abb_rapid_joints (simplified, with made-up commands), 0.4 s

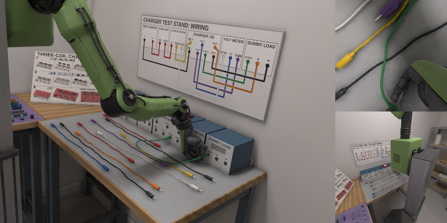R joints 9 29 72 -70 -94, 439 -522 39, 13 -91 -40, 11 41 -91, 6, tips 18 32 107, 18 63 107, 6 43 74, -10 40 65. Torso joints 873. Base. Camera -529 -883 536, 83 47 -31, 52 -85 11
MoveAbsJ [8.7,28.6,71.9,-69.9,-93.8], v10, fine, tool0;
g_MoveTo 6.3;
Set_thumb [17.6,31.5,106.7];
Set_index [18.0,62.5,107.4];
Set_middle [6.2,43.2,73.5];
Set_ring [-10.1,40.3,65.0];
Set_torso [872.7];
Set_base [0.0,0.0,0.0];

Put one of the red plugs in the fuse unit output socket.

MoveAbsJ [6.0,28.6,78.9,-74.3,-91.8], v80, fine, tool0;
g_MoveTo 6.4;
Set_thumb [17.6,31.3,106.3];
Set_index [17.8,61.8,107.4];
Set_middle [5.8,43.5,73.4];
Set_ring [-10.1,40.0,66.2];
